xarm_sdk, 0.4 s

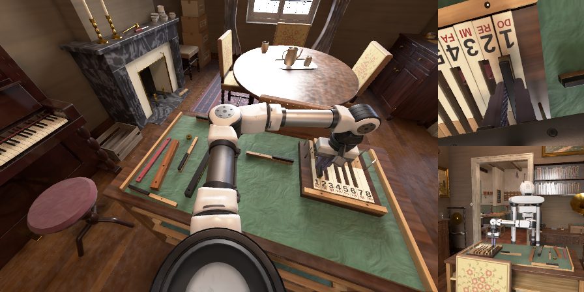R 591 -389 82, 3 -1 -100, 31 95 0, 11. Base. Head -1 47. Camera 249 -1 573, 68 -1 -74, -2 -100 0
arm.set_servo_cartesian([590.9, -389.2, 82.2, -179.8, 2.1, 162.0])
arm.set_gripper_position(86)
base.move(0.0, 0.0, 0.0)
head.move(-1.0, 47.5)

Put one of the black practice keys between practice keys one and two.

arm.set_servo_cartesian([591.4, -389.8, 69.8, -179.6, 0.3, 162.0])
arm.set_gripper_position(3)
head.move(-0.9, 47.4)
